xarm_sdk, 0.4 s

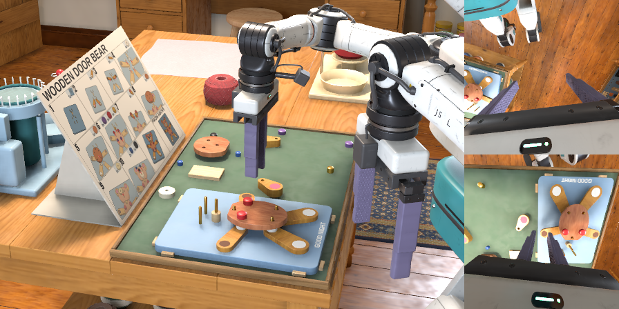R 415 -290 898, 0 1 -100, 55 84 1, 31. L 357 178 1020, 0 0 -100, 0 100 0, 128. Camera 750 1000 1601, -19 -87 -45, -98 21 1
right.set_servo_cartesian([415.3, -290.2, 898.1, 179.5, -0.2, 146.7])
right.set_gripper_position(205)
left.set_servo_cartesian([357.0, 178.4, 1020.3, -180.0, -0.1, -179.9])
left.set_gripper_position(850)

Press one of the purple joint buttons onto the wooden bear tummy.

right.set_servo_cartesian([373.0, -382.6, 898.6, 179.9, -0.3, 135.5])
left.set_servo_cartesian([357.0, 178.5, 1020.4, -180.0, -0.1, -179.9])
